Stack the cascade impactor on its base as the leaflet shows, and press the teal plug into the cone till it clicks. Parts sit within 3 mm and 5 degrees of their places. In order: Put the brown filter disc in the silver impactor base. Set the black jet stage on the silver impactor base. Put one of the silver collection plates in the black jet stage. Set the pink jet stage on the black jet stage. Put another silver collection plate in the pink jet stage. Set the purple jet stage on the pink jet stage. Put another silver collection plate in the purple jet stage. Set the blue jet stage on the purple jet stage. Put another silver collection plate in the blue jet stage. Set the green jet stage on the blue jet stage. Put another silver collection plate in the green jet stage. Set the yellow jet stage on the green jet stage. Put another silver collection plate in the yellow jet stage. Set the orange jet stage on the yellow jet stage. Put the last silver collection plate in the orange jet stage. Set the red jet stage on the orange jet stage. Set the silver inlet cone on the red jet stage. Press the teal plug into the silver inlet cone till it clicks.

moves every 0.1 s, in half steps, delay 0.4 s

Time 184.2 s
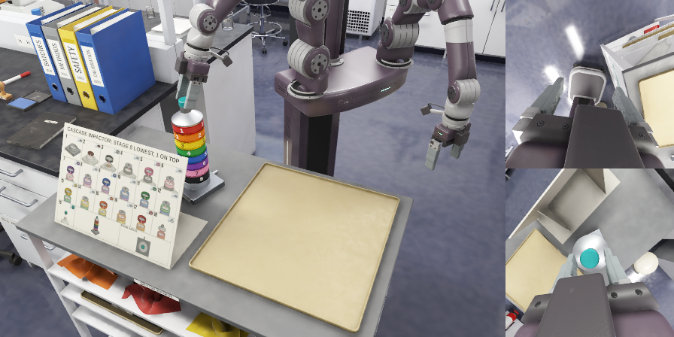C538 R449642505467593482453500588052e522559544 L636696495500600501412500452094e631587541

R504462502500500500540
R519448497500500500530
R540446491
R563462484
R579478478500500500500
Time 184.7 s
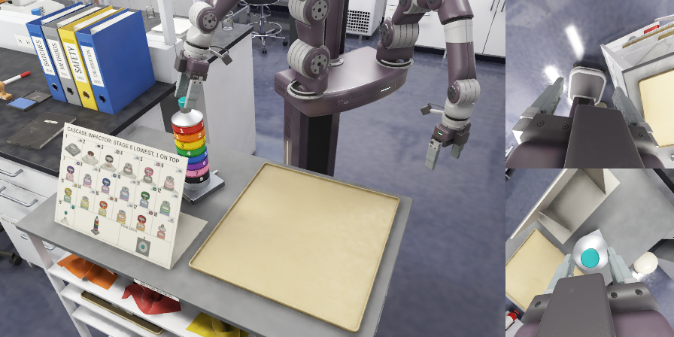C538 R449640505467593482453500588079e523559544 L636696495500600501412500452094e631587541

R585488477
R581492479e539490525
R563494484e526490519 Le501500497
R543494489
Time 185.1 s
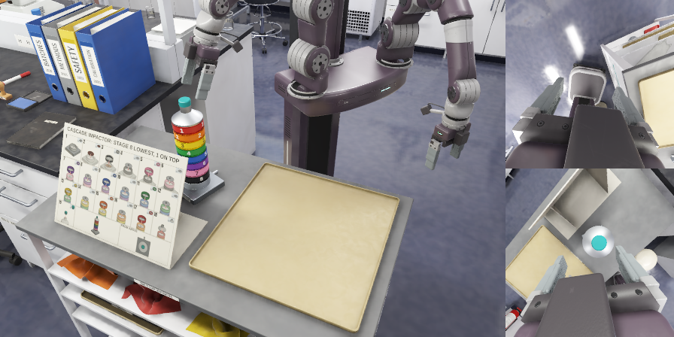C538 R458631502467593482453500588094e531556548 L636696495500600500412500452094e631587541

R523498495
hold
hold
hold
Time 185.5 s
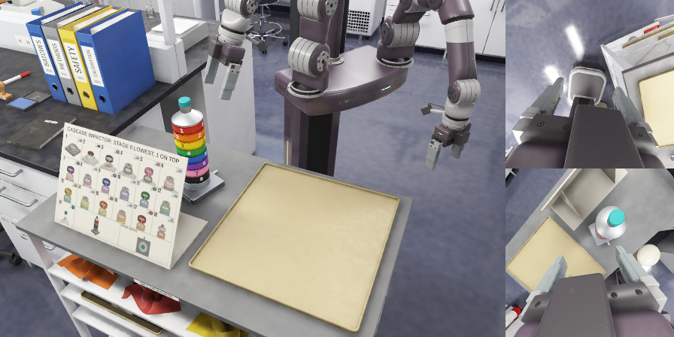C538 R473629497466593483453499588094e539555553 L636696495500600501412500452094e631587541

hold
hold
hold
hold
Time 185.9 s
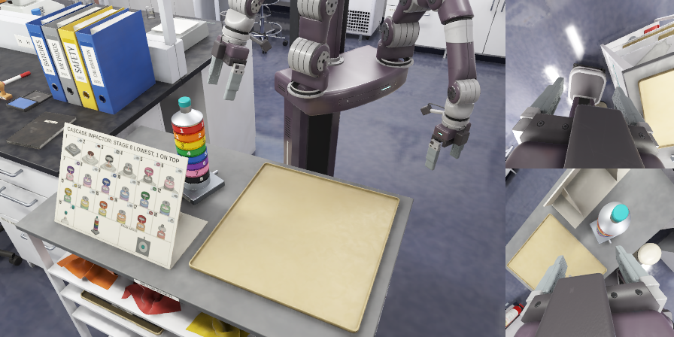C538 R475629497467593482453500588094e540555553 L636696495500600501412500452094e631587541

hold
hold
hold
hold
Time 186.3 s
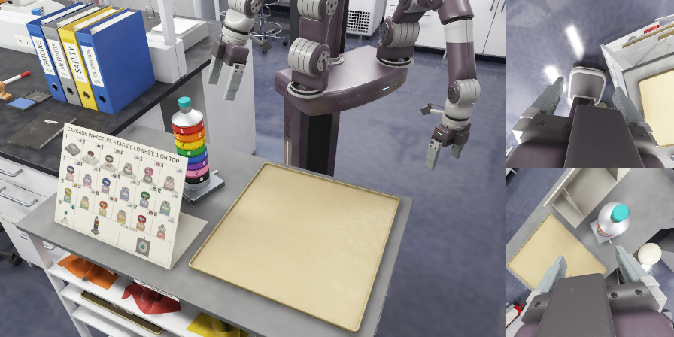C538 R475629497467593482453500588094e540555553 L636696495500600501412500452094e631587541

hold
hold
hold
hold
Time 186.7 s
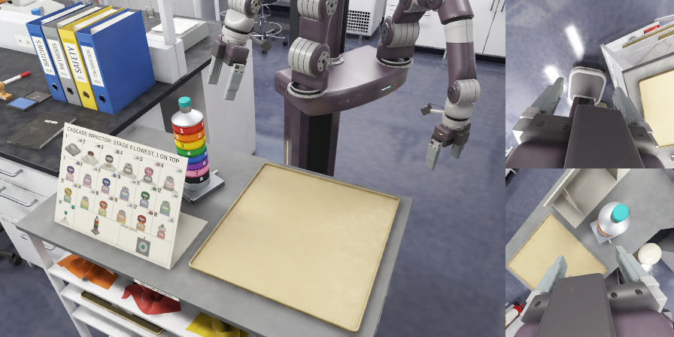C538 R475629497467593482453500588094e540555553 L636696495500600501412500452094e631587541

done
